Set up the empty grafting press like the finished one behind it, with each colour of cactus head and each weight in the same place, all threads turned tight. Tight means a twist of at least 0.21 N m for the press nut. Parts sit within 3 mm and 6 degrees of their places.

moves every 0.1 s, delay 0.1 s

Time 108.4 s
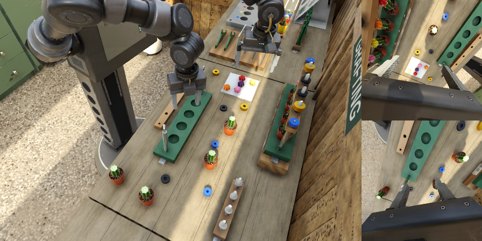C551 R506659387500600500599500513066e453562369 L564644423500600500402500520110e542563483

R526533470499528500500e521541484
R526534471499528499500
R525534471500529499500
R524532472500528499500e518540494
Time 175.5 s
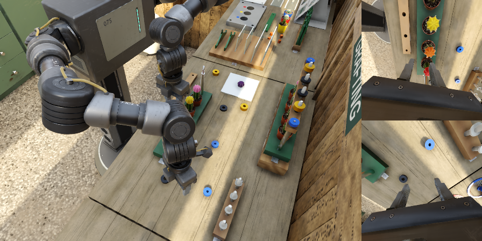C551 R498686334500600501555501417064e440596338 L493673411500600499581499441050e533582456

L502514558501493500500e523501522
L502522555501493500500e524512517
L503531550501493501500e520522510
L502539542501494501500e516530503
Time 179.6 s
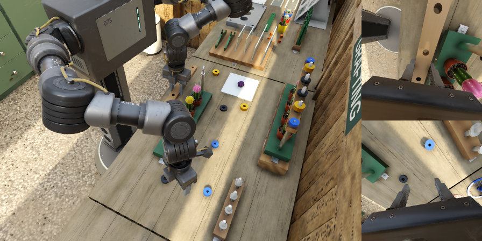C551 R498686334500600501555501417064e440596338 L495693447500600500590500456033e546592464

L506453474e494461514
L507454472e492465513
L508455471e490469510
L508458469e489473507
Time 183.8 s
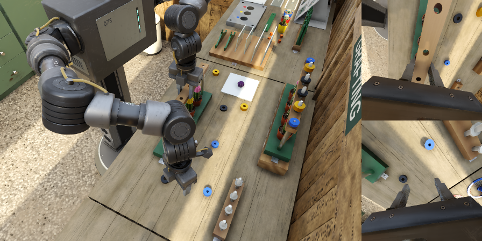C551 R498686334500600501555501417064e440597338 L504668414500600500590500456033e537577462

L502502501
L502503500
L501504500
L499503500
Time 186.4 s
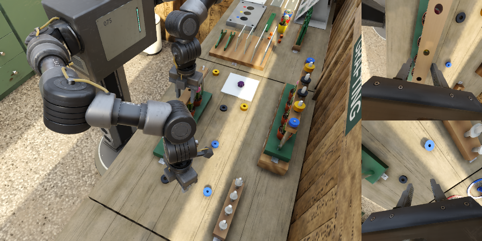C551 R500687334500600501555501417044e442598339 L504671414500600500590500456048e537579461

R531519504 L507472495500501500500
R540525505 L514472487
R542526505 L523485479500502500496
R538523504 L530504471500503500500
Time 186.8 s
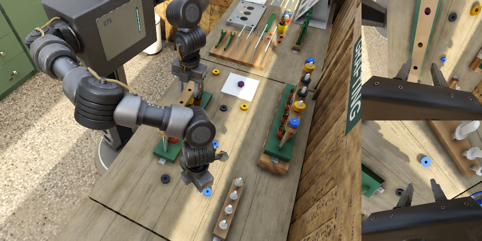C551 R515697336499600501555501417044e458606349 L509661409500600500589500455048e535573463

R526516502 L531523469500503500500
R515509501499500499500 L529536471500502500500e495526479
R506504500 L525544475500502499500e496530479
R502501500 L522547477499502499500e496534479
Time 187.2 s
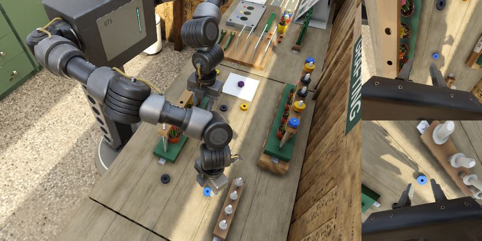C551 R522701337500600500555500417044e466612356 L522674398500600501587501451044e533583455

L520549479499502500500
L521549480499502500500
L519545482
L515538484500501499500
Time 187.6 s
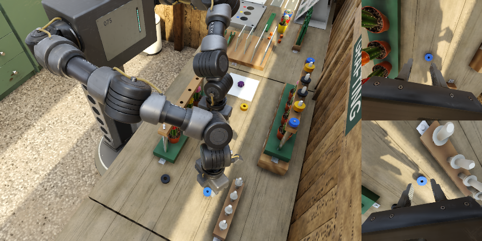C551 R523702337500600500555500417044e466612357 L530693389499600500586501449044e530599447

L510527489500501499500
L505516494499501499500e497518495
L502507498e501512499
L501503500e501505500
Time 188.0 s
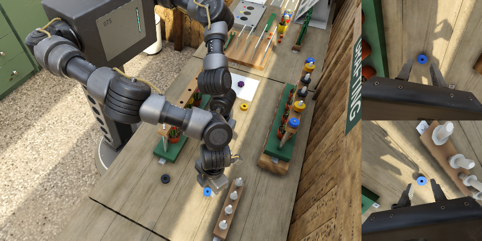C551 R523702337500600500555500417044e466612357 L533701386500600500586500448044e528608444

hold
hold
hold
hold
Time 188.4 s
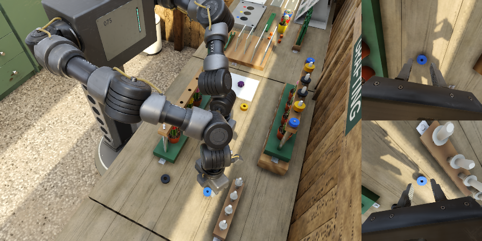C551 R523702337500600500555500417044e466612357 L533701386500600500586500448044e528608444

hold
R499503500 L500503500
R499507500 L500507500
R499516500 L499516500
R499522499 L499521499
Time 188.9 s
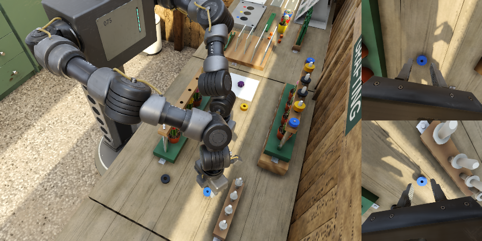C551 R522705337500600500555500417044e467614357 L533705386500600500586499448044e528610444

R499520500 L499519499e499518497
R500512500 L501512499e499514499
R500504500 Le500508500
L499501501
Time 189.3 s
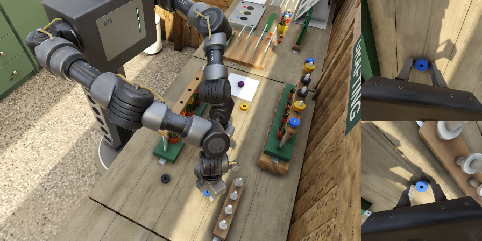C551 R522711336500600500555500417044e467618357 L533710386500600500586500448044e528616443

hold
R500500500500500500460 L500500500500500500460
R500500500500500500460 L500500500500500500460
R500500500500500500460 L500500500500500500460
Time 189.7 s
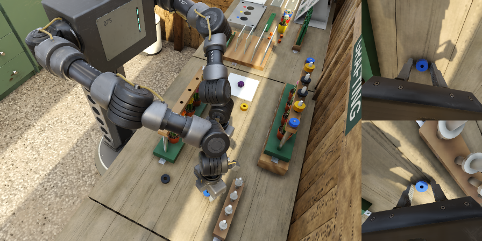C551 R522711336500600500555500417032e467618357 L533710386500600500586500448039e528616443

R500500501500500500468 L500499500500500500461
hold
hold
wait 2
R500497500 L500498501
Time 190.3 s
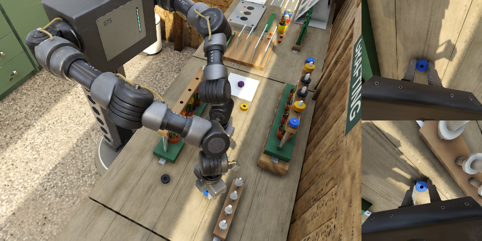C551 R522711336500600500555500417029e467618357 L533710386500600500586500448028e528616443

R499494500500499500500 L499493502
R497486503500498500500 L499483507
R493477508500496500500 L498473515
R487468515500492500500 L497465526
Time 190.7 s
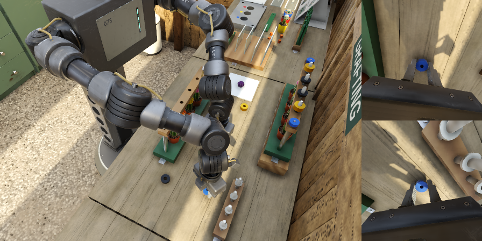C551 R521705338500600500558500418029e465613354 L533704389500600500586499448028e532610446

R481463521500488500500 L495460536
R477461526500486500500 L494459541e528464534
R475460527500485501500 L494459542501500501500
R474460528501485501500 L493459542
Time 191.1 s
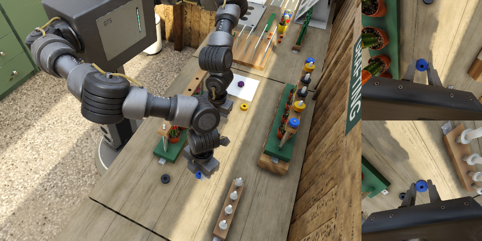C551 R512690347501600499572499431029e454598347 L530687404501600499586499448028e544596460

R474460528501485501500 L494459543e515461537
R475461528501485501500 L494460544e510459537
R475461528500484501500 L493460545e508462539
R475461528500484501500e480466503 L493462545e508469540
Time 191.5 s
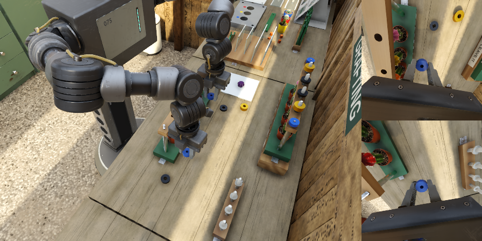C551 R502673359501600500586499449029e445585345 L527670422500600499586499448028e549580476

R475461527501485501500e480459508 L494464547e508473542
R475463528501485501500e480461509 L493467548e507476544
R475467528500485501500 L492471548e505479544
R477475524500486501500 L493480544e504485539
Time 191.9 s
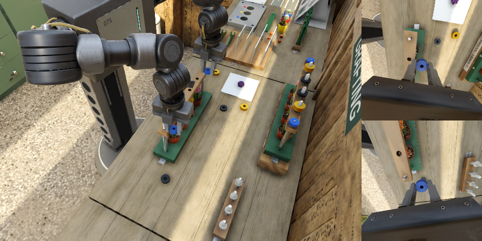C551 R491658370500600499595499469029e436570348 L525657441500600499586499448028e552570495

R481484519501489501500 L495487537
R489492513501493500500 L497494523
R495498506501496500500 L499499511
R498500502 L500501504
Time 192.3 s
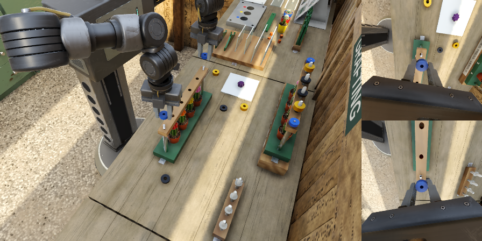C551 R486653376500600500598500480029e433566348 L523653452500600500586500448028e553567504

L500500501
R500500500
hold
hold
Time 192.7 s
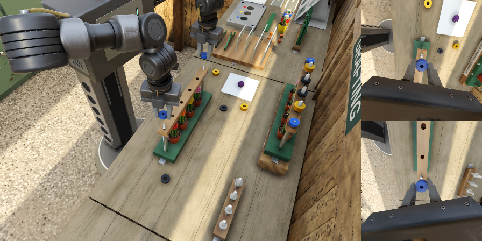C551 R485653376500600500598500480029e433567348 L523653453500600500586500448028e553567504

hold
hold
R499502500 L499502500
R499505500 L499506500
R499513500 L499513499
